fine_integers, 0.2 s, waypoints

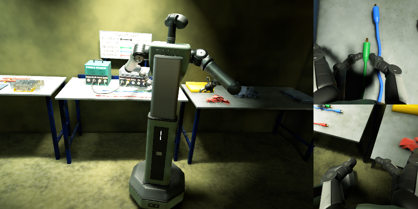R 376 -344 1003, 60 41 -68, 57 -82 1, 43, tips 0 -31 144, 23 101 131, 0 30 146, -23 100 131. L 615 160 869, 8 -62 -78, -99 -15 2, 12, tips 0 16 145, 23 -100 131, 0 -14 147, -23 -102 130. Base. Camera -1543 -72 1669, 91 8 -41, 12 -99 7
37560,-34445,100266,-25684,-8045,-11151,4286,0,-3100,14449,2303,10100,13067,0,2956,14613,-2303,10021,13132,61511,16015,86925,19828,-16933,6787,1194,0,1610,14516,2303,-10008,13147,0,-1354,14667,-2303,-10176,12980,0,0,0

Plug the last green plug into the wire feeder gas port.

37603,-34444,100254,-25692,-8057,-11157,4308,0,-3110,14443,2303,10325,12847,0,2963,14608,-2303,10339,12822,61511,15987,86856,19836,-16932,6773,0,0,-1090,13016,2303,-9408,13647,0,2546,12067,-2303,-9659,13411,-2,-4,3
